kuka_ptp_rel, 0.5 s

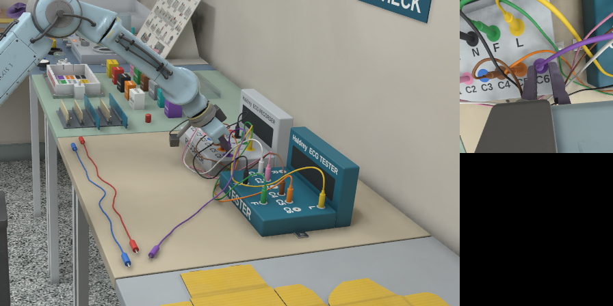R joints 69 39 -17 90 12 17 -10, 158 -668 67, 1 -62 -79, -100 -3 1, 19. Torso joints 397. Base. Camera -1291 -114 659, 87 -34 -37, -34 -94 8

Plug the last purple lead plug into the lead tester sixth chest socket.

PTP_REL {A1 1.42, A2 -6.57, A3 -1.71, A4 0.26, A5 -12.87, A6 22.98, A7 -13.25}
